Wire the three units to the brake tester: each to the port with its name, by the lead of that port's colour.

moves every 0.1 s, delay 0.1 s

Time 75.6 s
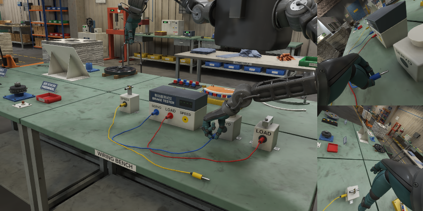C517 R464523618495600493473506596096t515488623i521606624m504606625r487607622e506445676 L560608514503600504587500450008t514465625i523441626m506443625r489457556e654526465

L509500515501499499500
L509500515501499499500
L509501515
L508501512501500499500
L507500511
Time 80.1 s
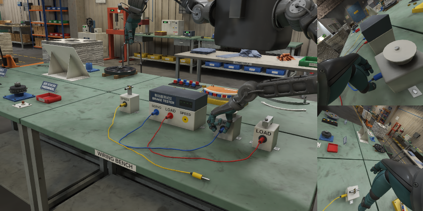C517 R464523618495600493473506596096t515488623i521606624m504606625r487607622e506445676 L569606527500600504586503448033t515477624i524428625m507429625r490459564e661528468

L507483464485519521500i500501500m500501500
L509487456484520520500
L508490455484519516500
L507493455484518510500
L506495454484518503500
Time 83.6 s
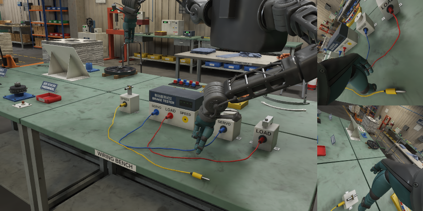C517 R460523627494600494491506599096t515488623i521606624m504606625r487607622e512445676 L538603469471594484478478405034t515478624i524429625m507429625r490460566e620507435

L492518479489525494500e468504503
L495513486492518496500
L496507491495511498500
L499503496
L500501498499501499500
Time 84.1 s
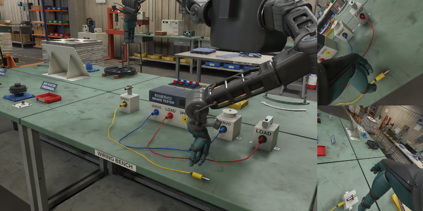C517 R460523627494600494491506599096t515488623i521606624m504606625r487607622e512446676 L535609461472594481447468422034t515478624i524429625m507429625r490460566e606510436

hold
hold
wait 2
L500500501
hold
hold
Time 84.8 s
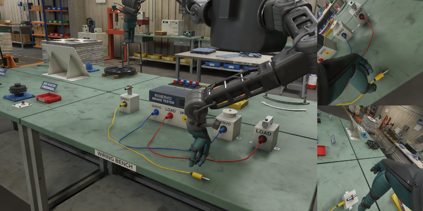C517 R460523627494600494491506599096t515488623i521606624m504606625r487607622e512446676 L535609461472594480446468422034t515478624i524429625m507429625r490460566e605510436

hold
L499503500503500495500t500496500i500505500m500505500
L498506499506499489500
L496507498509499484500t500499500i500501500m500501500
L496508497510499483500t500493499i499503500m499504499r500500499
L497509498510499483500t500498500i500501500m500501500r500499500
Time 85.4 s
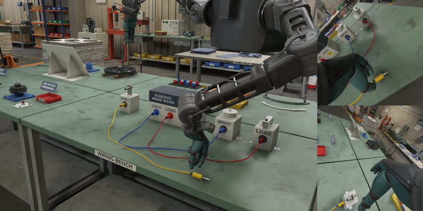C517 R460523627494600494491506599096t515488623i521606624m504606625r487607622e512446676 L535611461485598487444480420027t515474624i524433625m507433625r490460566e599513438

L498510498508499485500t500493499i499504499m500505499r500500499
L498512499505500490500t500502501i500499500m500499500r500500501
L499514500502500496500i500499500
L500512500
L501509500
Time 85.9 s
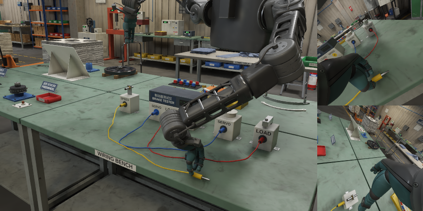C517 R460523627494600494491506599096t515488623i521606624m504606625r487607622e512446676 L534617461505600499442502418022t515472624i523434625m506434625r490460566e587520445

hold
hold
hold
L500501500t500494499i500504500m500504500
hold
Lt500494500i500504500m500504500
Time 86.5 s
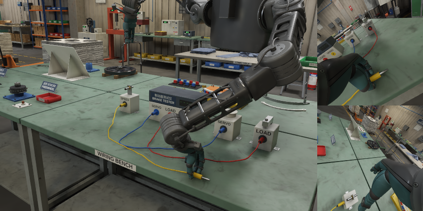C517 R460523627494600494491506599096t515488623i521606624m504606625r487607622e512446676 L534619461505600499443502418023t515472625i523434625m506434625r490460566e586521446

Li500504500m500505500
L500501500t499497500i500504500
Lt499495500i500505500m500505500
Lt499500500i500499500m500505500
Lm500505500
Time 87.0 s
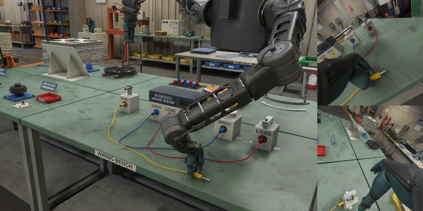C517 R460523627494600494491506599096t515488623i521606624m504606625r487607622e512446676 L534619461505600499443502418011t515467625i524439626m506441625r490460566e586521446

Lt500494498i499504499m500501499r500500499
Lt501485495i499509498m500504497r500500497
Lt502477492i498512497m499507496
Lt502477492i498512496m499509496r500500497
Lr500500497
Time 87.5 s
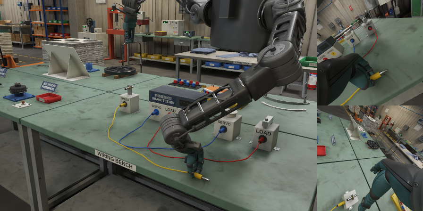C517 R460523627494600494491506599096t515488623i521606624m504606625r487607622e512446676 L534619461505600499443502418009t515465624i524440626m506443625r490460564e586521446

Lr500500497
Lr500500497
L501499501500499501500r500500497
L501496501499497502500e506492494
L501489501499494505500r500499497
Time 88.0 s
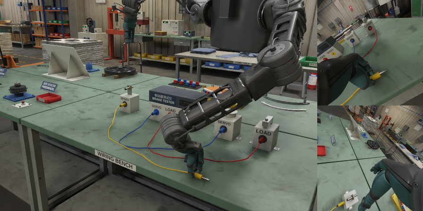C517 R460523627494600494491506599096t515488623i521606624m504606625r487607622e512446676 L534619461505600499443502418008t515465624i523440626m506443625r490460559e587521446

L500481502498490508500
L500477510498485512500
L499478524499480516500m500510495r500499499
L497480536501478519500
L496481542502477520500
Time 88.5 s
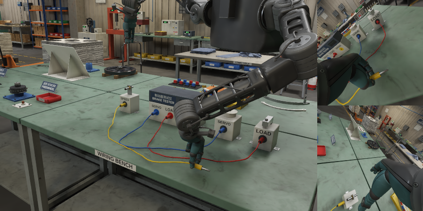C517 R460523627494600494491506599096t515488623i521606624m504606625r487607622e512446676 L534611465489599495462491408008t515465624i523440626m506443625r490459556e601514438

L495483545502477520500i498513496r499499500e536491494
L495486546503477519500
L493489549507477515500
L492493551513476509500
L491497551517477504500
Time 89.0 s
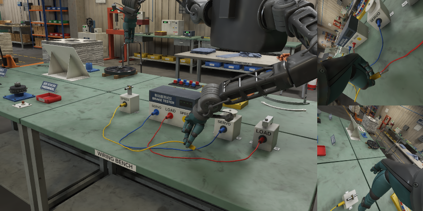C517 R460523627494600494491506599096t515488623i521606624m504606625r487607622e512446676 L530602487462592488505489401008t515465624i524440626m506443625r489457556e617511436

L491499549517478503500
L492501547516479502500e504532513
L492502548516479500500e511546521
L492504548515478497500
L490505545511478491500
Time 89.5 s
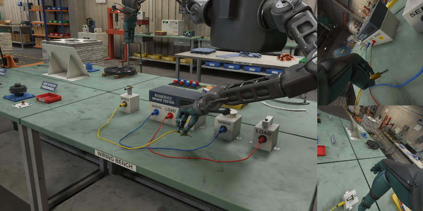C517 R460523627494600494491506599096t515488623i521606624m504606625r487607622e512445676 L526602512461592499541516410008t515465624i524440626m506443625r489457556e618525441

L489507541507478484500
L488508538505478479500
L489509537505479479500
L491508533505482482500
L493507527504486485500
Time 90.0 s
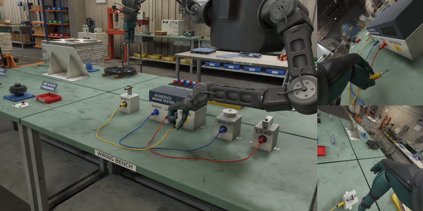C517 R460523627494600494491506599096t515488623i521606624m504606625r487607622e512445676 L522606533487599501575511435008t515465624i524440626m506443625r489457556e615549460

L495505517502491490500
L497503510501495494500
L499501505501497497500
hold
L500501500500500500500
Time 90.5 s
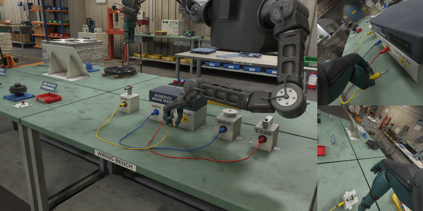C517 R460523627494600494491506599096t515488623i521606624m504606625r487607622e512445676 L520608542503600504585500448008t515465624i524440626m506443625r489457556e608556469

hold
hold
hold
L504500506
L508500512
L512501517501500499500
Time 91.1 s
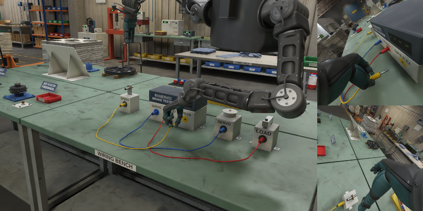C517 R460523627494600494491506599096t515488623i521606624m504606625r487607622e512446676 L520608542503600504585500448008t515465624i524440626m506443625r489457556e608556470

L512501517
L511501516
L509501514501500500500
L508501512
L508500510
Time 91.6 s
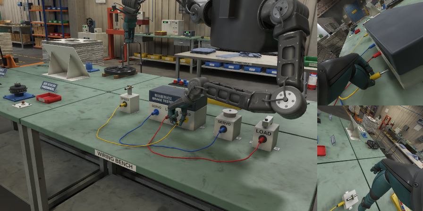C517 R460523627494600494491506599096t515488623i521606624m504606625r487607622e512446676 L526609550504600505585500448008t515465624i524440626m506443625r489457556e611559473

L507500510
L507500511
L507500511
L509500512
Le500500501
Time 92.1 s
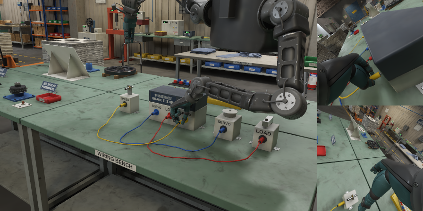C517 R460523627494600494491506599096t515488623i521606624m504606625r487607622e512446676 L529609555504600505585500448008t515465624i524440626m506443625r489457556e612560476

L505500506
hold
hold
L507501507t505466484i497519492m499516492
L510501509t508455472i496526487m498522487
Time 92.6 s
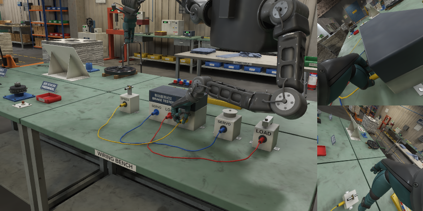C517 R459523627494600494491506599096t515488623i521606624m504606625r487607622e512445676 L530609556503600505586500448008t514465624i523440626m506443625r489457556e612560476

L512501511t508454472
L513501514t508454471i496526487m497522487
L513501515i497527487
L512501512m498523487
L511501510
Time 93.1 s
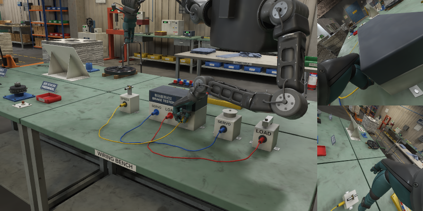C517 R459523627494600494491506599096t515488623i521606624m504606625r487607622e512445676 L532608558503600505586500449007t513463624i522440626m506443625r489457556e614561478

hold
L512501511
L512501512
L512501513
Lt509455472i496528487m498524486
hold
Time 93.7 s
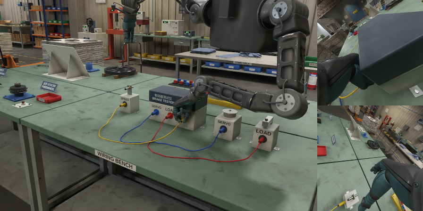C517 R459523626494600493491506599096t515488623i521606624m504606625r487607622e512445676 L532608558502600504586500449007t513463624i522440626m506442625r489457556e614561478

hold
L509501508t508458476i495526488m498522487
L505501504t507461479i495524490m498521489
L502501501t507463481i495523490m498520489
L500501499t506465482i497522491m498519490
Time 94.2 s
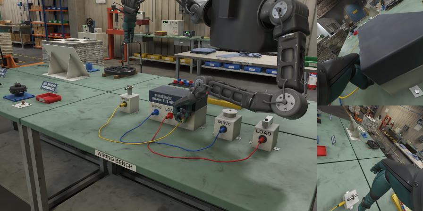C517 R459523627494600494491506599096t515488623i521606624m504606625r487607622e512445676 L531608558503600505586500449007t513463624i523440626m507442625r489457556e614561478

L499501497t506465483m498518491
L498501496t505466484i499521491
Lt505467484m500517491
Li498520492
Lt504466484m504515492
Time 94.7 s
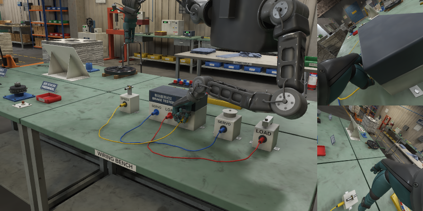C517 R460523627494600494491506599096t515488623i521606624m504606625r487607622e512445676 L531608558504600506585500448007t515464625i526441626m501444625r489457556e613560477

hold
hold
Lt503467485
L500501497t502471488i496516494m496513494
L499501496t500489495i498504497m497502497r501502504
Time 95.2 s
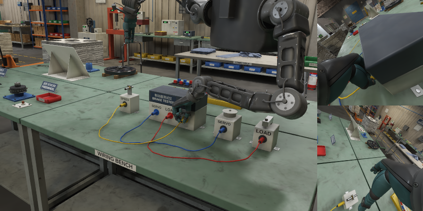C517 R460523627494600494491506599096t515488623i521606624m504606625r487607622e512445676 L531608557504600506585500448007t517465625i525441626m509444625r489457556e613560477

Lt498507499i499493499m498489500r501502508
L497499495499500501500t498513500i500490499m500486500r500500507
L495489492500500505500t498515500i500489499m499485500r500501506
L493478492502500511500t499510500i499493500m500493500
L486469494504499517500t500503500i498498500
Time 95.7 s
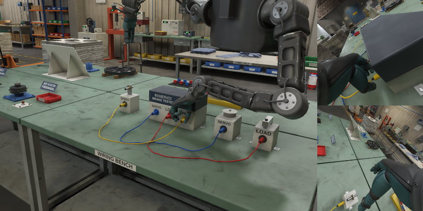C517 R460523627494600494491506599096t515488623i521606624m504606625r487607622e512445676 L529606555500600506585503448033t515477624i525429625m506429625r490459565e613560475

L476464496504499521500
L469461498504499522500i500501500m500501500
L468462499504500520500t500499500
L470466499504500516500
L474470500503500513500
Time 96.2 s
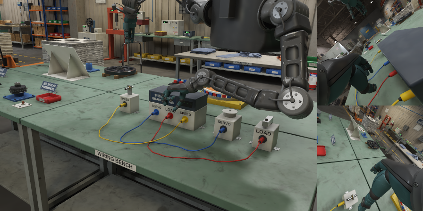C517 R460523627494600494491506599096t515488623i521606624m504606625r487607622e512445676 L515588554467593513579535450034t515478624i524429625m507429625r490460566e616559473

L480478500503499509500
L487485500502500506500
L493493499501500503500
hold
hold
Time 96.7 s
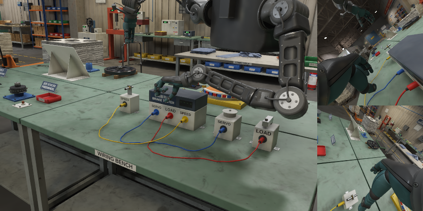C517 R460523627494600494491506599096t515488623i521606624m504606625r487607622e512445676 L507579553456588516574546452034t515477624i524429625m507429625r490460566e613559474

hold
hold
hold
hold
hold
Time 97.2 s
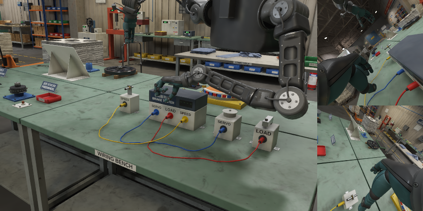C517 R460523627494600494491506599096t515488623i521606624m504606625r487607622e512445676 L507579554456588516574546452034t515477624i524429625m507429625r490460566e613559474

hold
hold
hold
hold
hold
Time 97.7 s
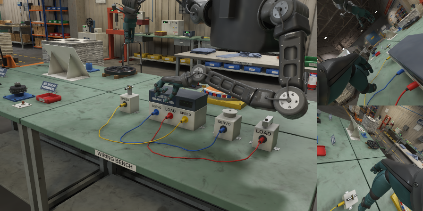C517 R460523627494600494491506599096t515488623i521606624m504606625r487607622e512445676 L507579554456588516575546452034t515477624i524429625m507429625r490460566e613559474

done
